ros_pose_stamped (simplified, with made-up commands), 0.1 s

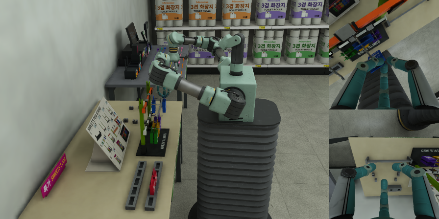R 423 -479 314, 4 5 -100, 44 90 6, 44, tips 0 -30 147, 26 15 147, -26 15 146. L 429 -149 294, 1 -22 -98, 6 -97 22, 6, tips 0 16 147, 7 -5 147, -7 -4 147. Base. Camera 118 1583 1052, 16 -89 -44, -99 -16 -3
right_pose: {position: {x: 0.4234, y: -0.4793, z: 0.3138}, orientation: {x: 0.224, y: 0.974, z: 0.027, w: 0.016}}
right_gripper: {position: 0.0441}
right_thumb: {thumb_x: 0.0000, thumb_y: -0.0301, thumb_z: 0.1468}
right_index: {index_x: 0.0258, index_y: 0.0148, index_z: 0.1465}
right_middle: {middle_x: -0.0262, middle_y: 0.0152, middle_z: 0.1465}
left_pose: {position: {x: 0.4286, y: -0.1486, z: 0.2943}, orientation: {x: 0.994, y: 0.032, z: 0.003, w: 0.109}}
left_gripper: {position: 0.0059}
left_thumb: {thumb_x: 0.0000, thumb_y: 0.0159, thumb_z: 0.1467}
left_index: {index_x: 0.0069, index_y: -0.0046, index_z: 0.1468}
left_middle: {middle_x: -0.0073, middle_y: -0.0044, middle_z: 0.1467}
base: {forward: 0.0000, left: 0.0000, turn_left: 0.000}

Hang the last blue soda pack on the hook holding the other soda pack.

right_gripper: {position: 0.0442}
right_index: {index_x: 0.0259, index_y: 0.0148, index_z: 0.1462}
right_middle: {middle_x: -0.0265, middle_y: 0.0155, middle_z: 0.1465}
left_pose: {position: {x: 0.4310, y: -0.1477, z: 0.2941}, orientation: {x: 0.993, y: 0.032, z: 0.002, w: 0.114}}
left_gripper: {position: 0.0000}
left_thumb: {thumb_x: 0.0000, thumb_y: 0.0167, thumb_z: 0.1467}
left_index: {index_x: 0.0020, index_y: -0.0045, index_z: 0.1446}
left_middle: {middle_x: -0.0032, middle_y: -0.0034, middle_z: 0.1449}
base: {forward: 0.0000, left: 0.0001, turn_left: 0.001}
